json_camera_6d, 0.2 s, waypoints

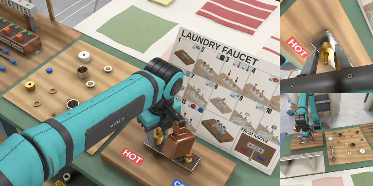R 51 121 966, -1 69 72, 85 -37 37, 38. Camera 873, 0 -69 -72
{"arm": {"position": [0.051, 0.121, 0.966], "rotation": [-0.522, -0.617, 0.589, 0.853, -0.372, 0.367], "gripper": 0.038}}

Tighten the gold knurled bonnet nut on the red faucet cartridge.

{"arm": {"position": [0.050, 0.121, 0.966], "rotation": [-0.924, -0.282, 0.259, 0.383, -0.666, 0.640], "gripper": 0.038}}
